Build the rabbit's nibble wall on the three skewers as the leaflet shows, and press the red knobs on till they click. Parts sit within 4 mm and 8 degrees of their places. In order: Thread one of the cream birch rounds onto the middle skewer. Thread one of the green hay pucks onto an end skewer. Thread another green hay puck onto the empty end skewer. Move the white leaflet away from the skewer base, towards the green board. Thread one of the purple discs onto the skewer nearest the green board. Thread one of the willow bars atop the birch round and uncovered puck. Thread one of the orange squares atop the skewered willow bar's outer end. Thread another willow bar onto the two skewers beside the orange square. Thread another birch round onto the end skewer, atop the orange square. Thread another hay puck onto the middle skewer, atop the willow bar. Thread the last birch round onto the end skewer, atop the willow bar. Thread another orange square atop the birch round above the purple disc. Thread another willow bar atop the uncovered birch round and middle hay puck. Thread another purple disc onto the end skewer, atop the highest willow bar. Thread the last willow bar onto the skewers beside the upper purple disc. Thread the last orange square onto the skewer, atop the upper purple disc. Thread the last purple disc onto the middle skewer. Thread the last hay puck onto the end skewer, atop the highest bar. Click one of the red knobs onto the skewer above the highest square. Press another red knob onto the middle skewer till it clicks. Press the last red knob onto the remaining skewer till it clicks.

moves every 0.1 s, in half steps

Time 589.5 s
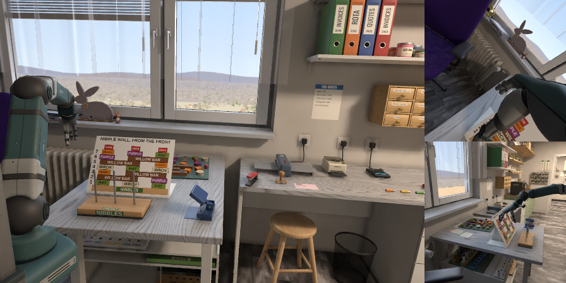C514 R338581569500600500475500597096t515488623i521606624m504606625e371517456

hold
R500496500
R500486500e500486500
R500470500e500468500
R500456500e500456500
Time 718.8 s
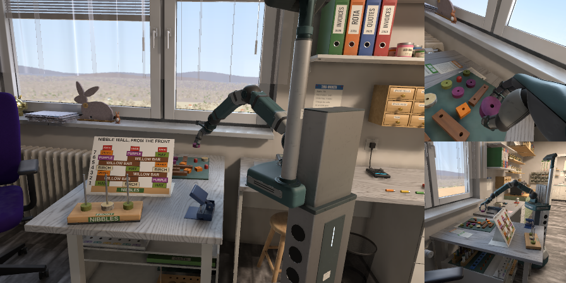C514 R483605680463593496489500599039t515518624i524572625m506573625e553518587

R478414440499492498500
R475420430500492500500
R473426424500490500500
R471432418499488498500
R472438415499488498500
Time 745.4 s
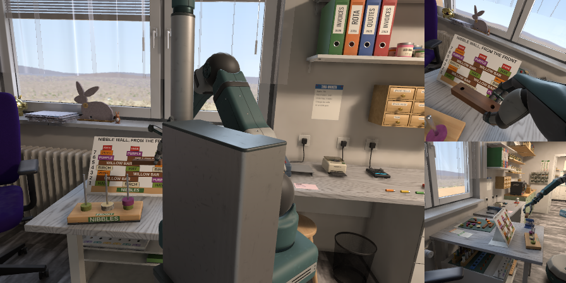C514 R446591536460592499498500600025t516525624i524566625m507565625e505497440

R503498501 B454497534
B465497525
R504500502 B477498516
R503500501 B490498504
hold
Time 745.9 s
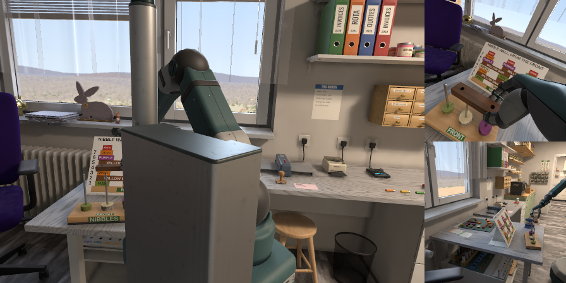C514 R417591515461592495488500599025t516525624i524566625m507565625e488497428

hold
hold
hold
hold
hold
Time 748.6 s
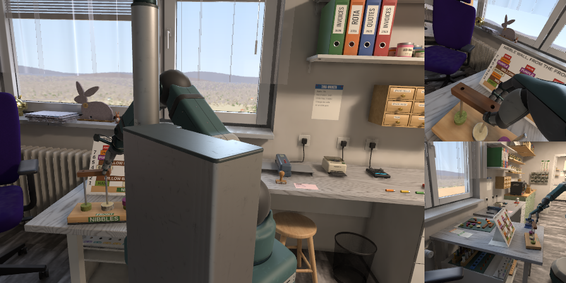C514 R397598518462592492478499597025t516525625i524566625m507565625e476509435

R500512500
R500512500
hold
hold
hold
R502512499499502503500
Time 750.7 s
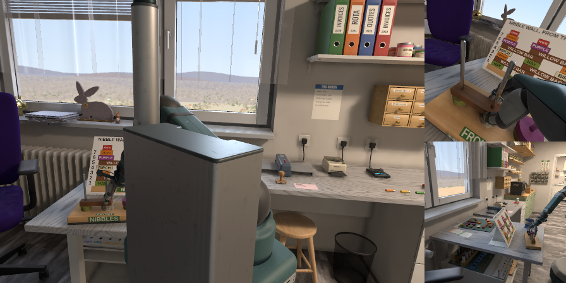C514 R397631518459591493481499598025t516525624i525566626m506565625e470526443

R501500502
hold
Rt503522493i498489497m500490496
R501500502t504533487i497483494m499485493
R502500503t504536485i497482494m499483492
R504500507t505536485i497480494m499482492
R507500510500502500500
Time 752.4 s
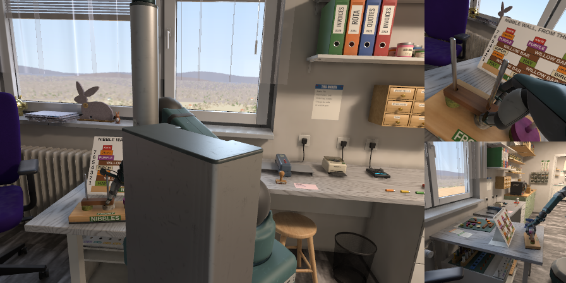C514 R400631522459591494484499599023t522519625i524558624m506557623e471528445

R518498526501504502500
R501500502500500500500
hold
R494500492
R496500498t498539486i497483493m499486494
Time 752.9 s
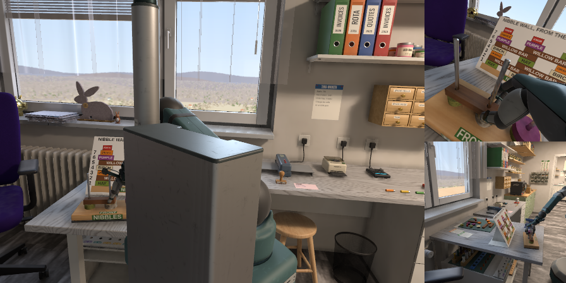C514 R401631523459591494484499599023t521522625i524561625m506560623e472528445

R495500496
hold
R495500496500500500500
R497500499
R498500501
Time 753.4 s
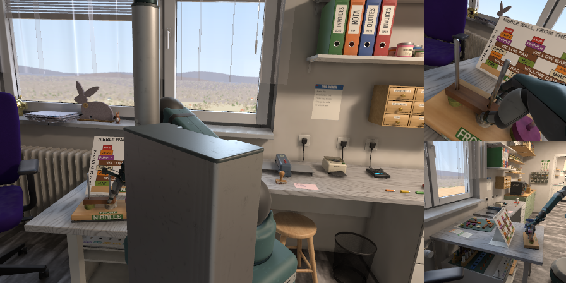C514 R401631523459591494484500599023t521522625i524561625m506561623e471528445

R501500504500502500500
R503500508
R506500508500502500500
R508500512501502502500t500540485
R510500515501504502500
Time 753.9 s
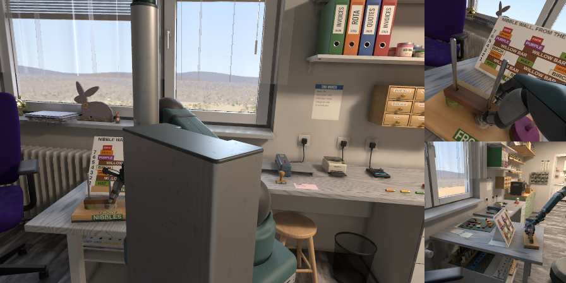C514 R401631524459591494485499599023t522520626i524559624m506559623e472528445

R510498518
R511498519
R515498522500504500500t498544483i497488495m500490495
R517498525
R517498525
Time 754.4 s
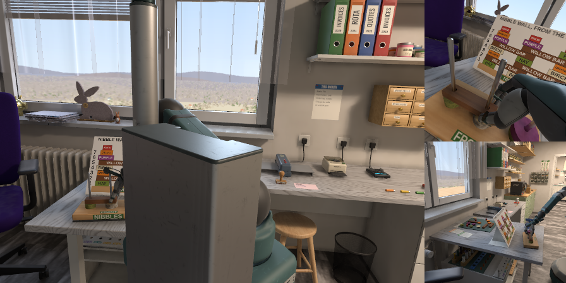C514 R402631526459591495486500599024t522518626i522557624m507557623e472529446

R518498526501504502500
R518498526
R516498523
R510498515500502500500
hold
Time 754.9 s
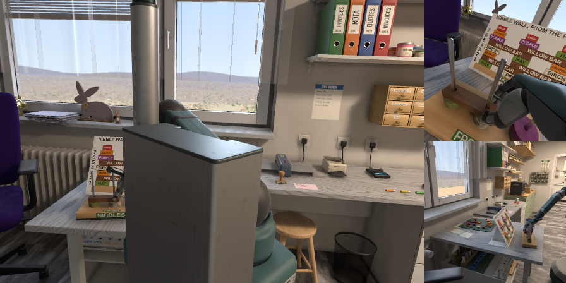C514 R404631529459591495488500599023t522519625i522558624m507558623e473529447

R508498512
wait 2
R503498505t498526494i499493498m499494498
R498496501500500500500t500502500i500499500m500499500
R495496496500498500500t500498500i500502500m500502500
R492496491t500496500i500504500m500504500
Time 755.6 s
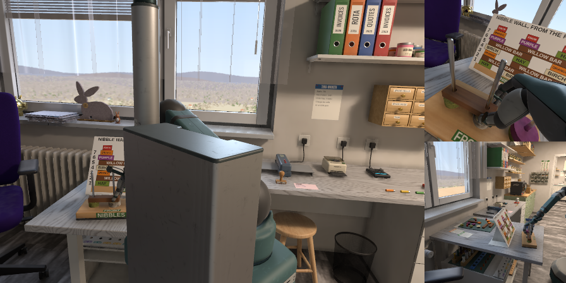C514 R404631529459591495488500599027t522517626i522559625m507559624e473529447

R493494490t498495499i500510500m500511500
R497494495t496491498i501519500m500518501
R499490498t495496499i501516501
R499484498t495500499m499509501
R499468498t497503500
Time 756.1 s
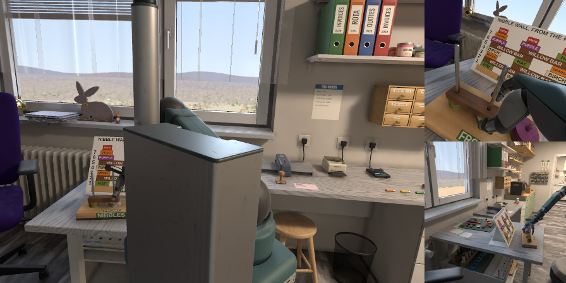C514 R403628527458591495487500599052t517511624i523579625m507578624e473527446

R506454501t498503500
R531442506501498494500
R560440510502496489500t499502500
R581446513502496484500
R591458513502496482500
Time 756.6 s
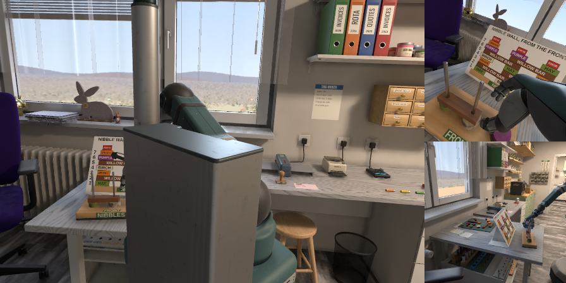C514 R413615529464593496485499599050t515514624i523579626m506579625e479516443

R597466514502494482500
R598470513504492481500
R599472510504492481500
R598474509504492481500
R599476508503492479500
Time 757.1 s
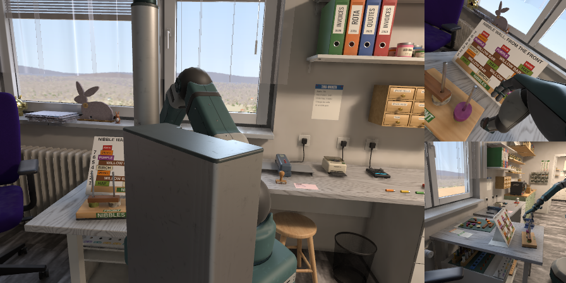C514 R439608532481598497479499598050t515514624i523579626m506579625e491506441

R603478505503490479500
R603480503504490481500
R602480501504490481500
R601482499504490481500
R603482498507490481500
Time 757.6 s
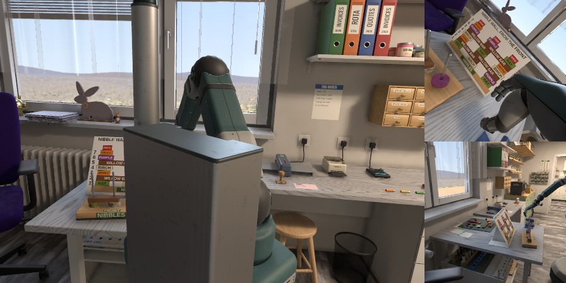C514 R463603532496600500471499596049t515514624i523579626m506579625e501499437

R603484495507490481500
R602486494505490479500
R603488491505490479500
R604488490508490480500
R605490487508492480500
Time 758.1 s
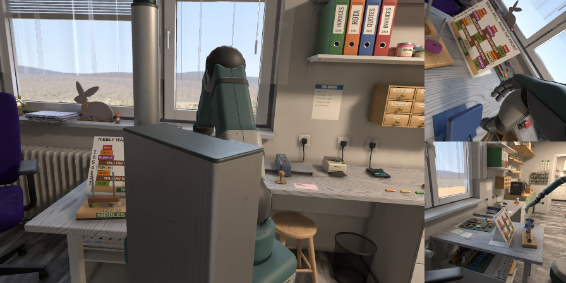C514 R492599530515599507462499592049t515514624i523579626m506579625e510493432

R604492485508492480500
R602496484508494480500
R601502482508494480500
R586512485506496484500
R564518488504498488500
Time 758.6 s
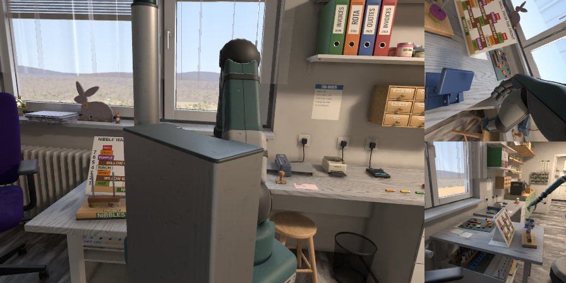C514 R516599526530594515457499590049t515514624i523579626m506579625e518490428

R537514494503500493500
hold
hold
R502500499
R502500499
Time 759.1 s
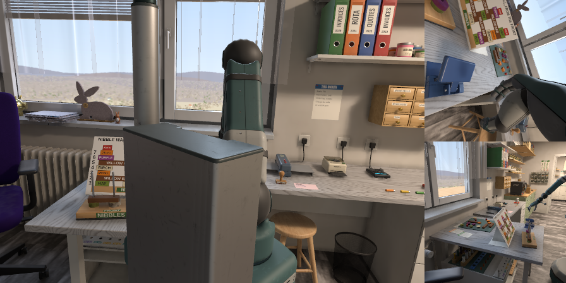C514 R521600526533593516456500590049t515514624i523579626m506579625e519490428

B506500494
B518500483
B532499470
R508504504 B544498458
B553498449
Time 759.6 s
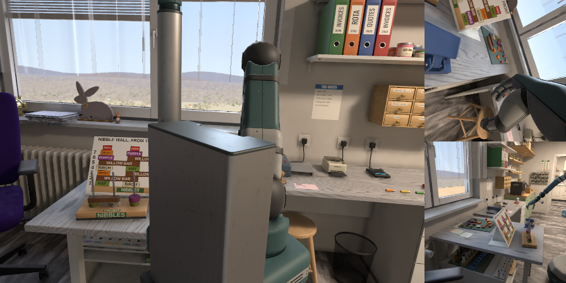C514 R542600531535593514464500593049t515514624i523579626m506579625e533490435

B560497443
B564496438
R502498499 B567496435
B566496438
B561497442
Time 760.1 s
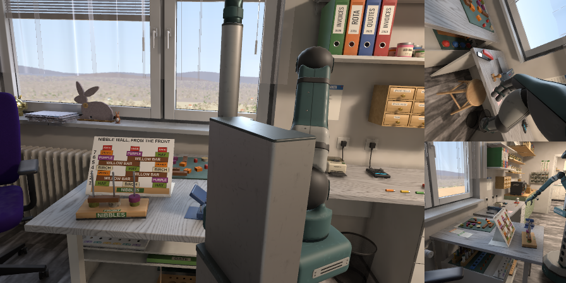C514 R609600540537593505487500599049t515514624i523579626m506579625e572490447

B553497449
B544498458
B532499469
R497500499 B519499483
R494498499
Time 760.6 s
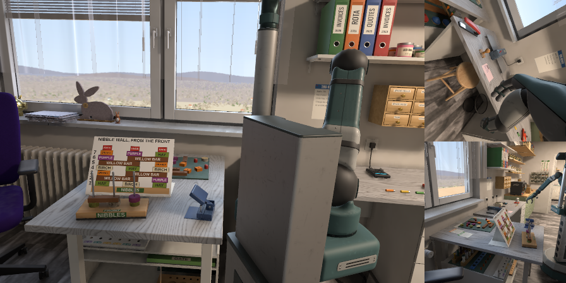C514 R641601538537593501499500600049t515514624i523579626m506579625e597490451

R494498499
hold
hold
hold
hold
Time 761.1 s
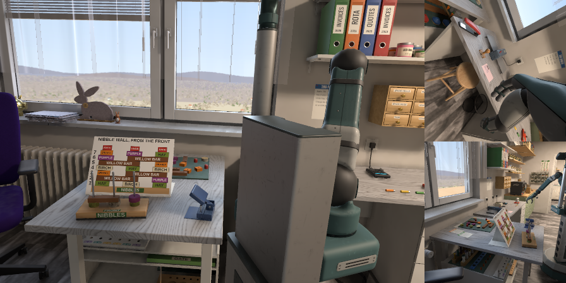C514 R640600538537593501499500600049t515514624i523579626m506579625e597490451

hold
B500500501
B502500504
B505500510
B508500517
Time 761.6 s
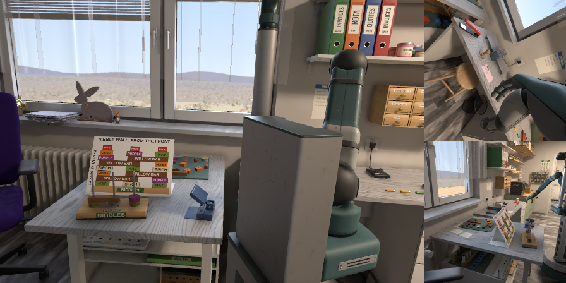C514 R639600540537593501497500600049t515514624i523579626m506579625e598490452

B511500524
R498500501 B514500530
B517501536
B520501542
B522501546
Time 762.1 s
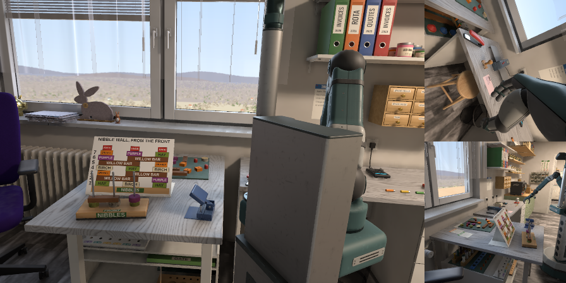C514 R632600550537593505487500599049t515514624i523579626m506579625e600490458

R500500500 B525501551
B527502557
B530502563
R498500501 B532502566
B534502570
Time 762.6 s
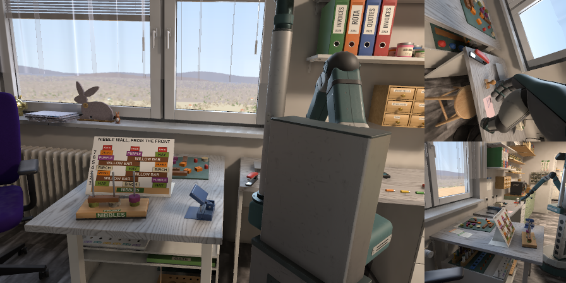C514 R612600568534593513465499594049t515514624i523579626m506579625e602490470

B536503575
B538503579
B539503580
B540504582
B542504585
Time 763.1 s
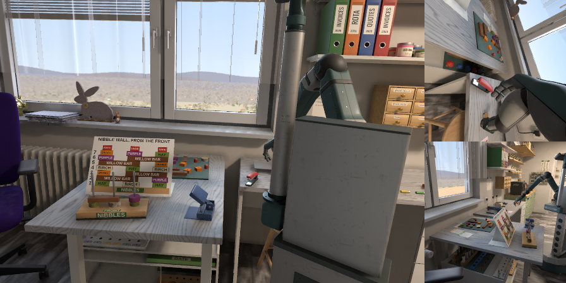C514 R585600582530593522442499581049t515514624i523579626m506579625e600490486

B543504585
B544504587
B543504588
B544504588
R499500498 B544504588
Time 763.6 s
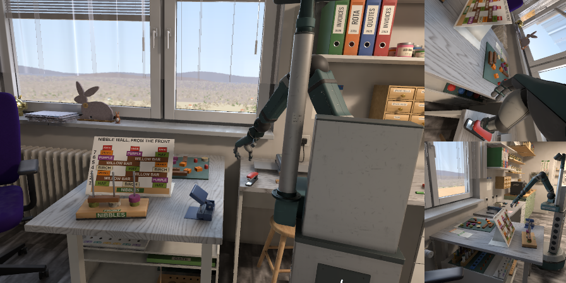C514 R545600590521593531418500557049t515514624i523579626m506579625e593490503

B544504589
B544505589
B544504587
B543504584
B542504583
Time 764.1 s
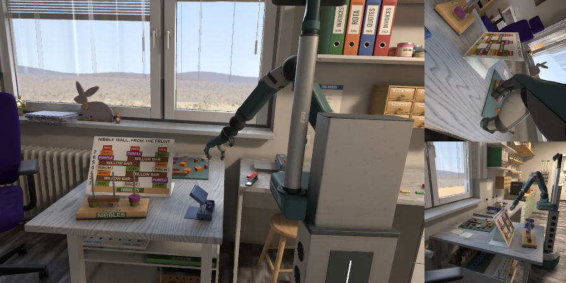C514 R508600585510593535404500527049t515514624i523579626m506579625e581490518

B541504582
B539504578
B538504576
B536504572
B534503567
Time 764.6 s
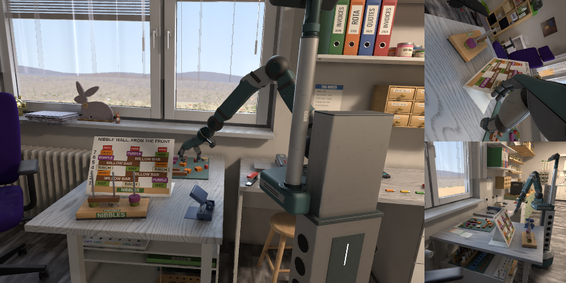C514 R478601571499593537400500499049t515514624i523579626m506579625e566490527

B532503563
B530503559
R500500500 B528503555
B526502548
B523502542
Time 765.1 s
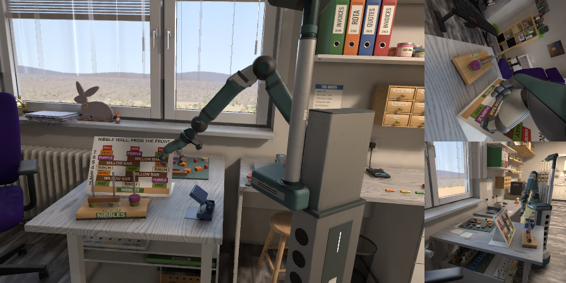C514 R458601555492593536402500478049t515514624i523579626m506579625e554490531

B520502537
B518502533
R500498500 B515501527
R501500502 B512501521
B509501518
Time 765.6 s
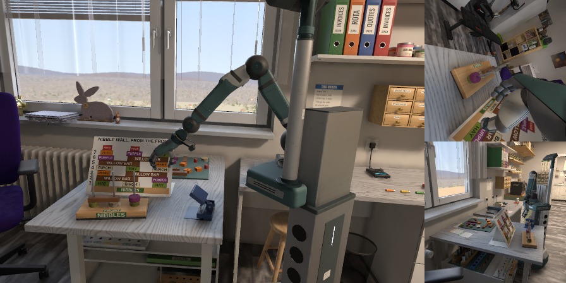C514 R450601546488593535405500467049t515514624i523579626m506579625e547490532

R503500501 B506501513
B503501507
hold
R499498498
hold
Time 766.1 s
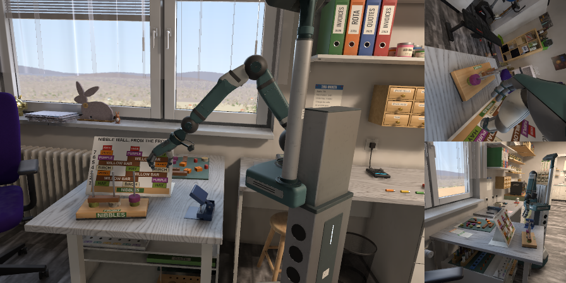C514 R449600545487593535406500466049t515514624i523579626m506579625e545490533

R500500500
hold
hold
hold
hold
hold
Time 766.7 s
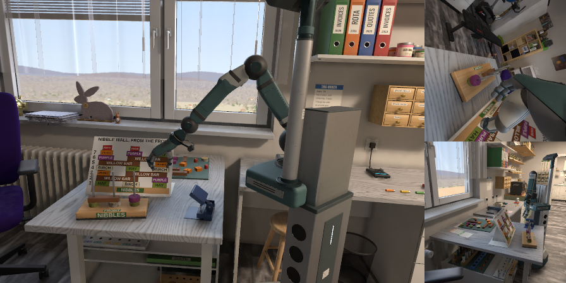C514 R449600544487593535406500466049t515514624i523579626m506579625e545490532

R516492509500502500500
R535484522500506500500
R560486539500510500500
R576496552500512500500
R584506559500516500500
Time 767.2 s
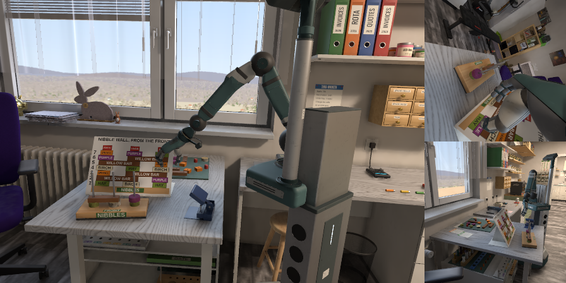C514 R460598551489593535404499471049t515514624i523579626m506579625e553486534

R584512564500518500500
R580518569502518499500
R575522575501520497500
R565528582501522497500
R555532588500524500500
